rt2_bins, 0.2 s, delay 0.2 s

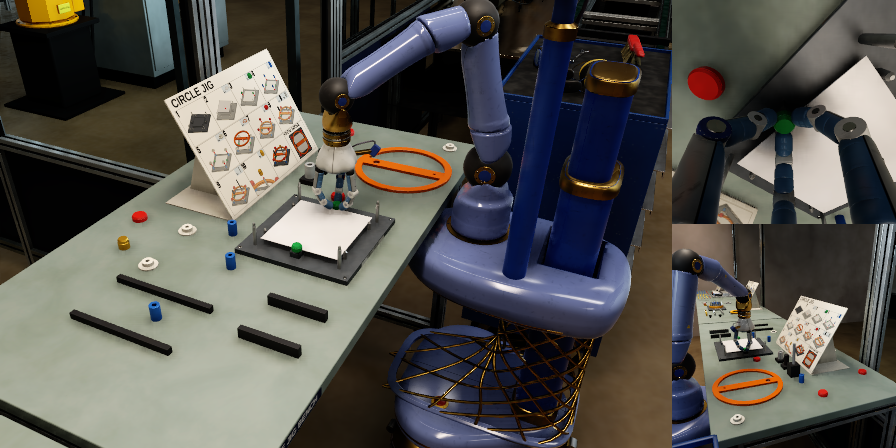R 340 235 41, 0 0 -100, -25 97 0, 17, tips 0 -16 146, 15 8 146, -14 8 146. Base. Camera -190 1340 747, 37 -76 -53, -90 -44 0

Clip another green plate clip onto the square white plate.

0 128 128 128 128 128 128 212 128 128 128 128 128 128 127 129 128 128 128 128
